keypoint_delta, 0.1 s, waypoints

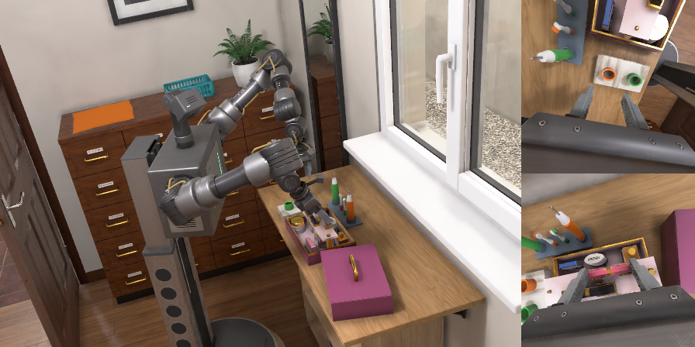R 68 1062 1640, 52 84 14, 26 0 -97, 74. L 10 1036 1888, 0 100 0, -96 0 -27, 50. Camera 2047, -7 47 88, 99 15 0

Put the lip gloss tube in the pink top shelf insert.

R500501500502500491497500509 L499500501500501497500501496
